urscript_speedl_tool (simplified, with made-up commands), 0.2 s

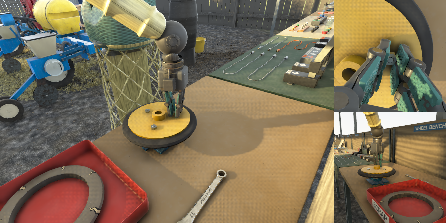R 3 356 545, 0 100 0, 94 0 -33, 13. Base. Camera 462, -4 55 83, 100 7 0

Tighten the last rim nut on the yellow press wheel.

speedl(in_tool([-0.002, 0.000, 0.000, 0.00, 0.00, 0.03]), a=5)
rq_move(254)
set_base([0.000, 0.000, 0.00])
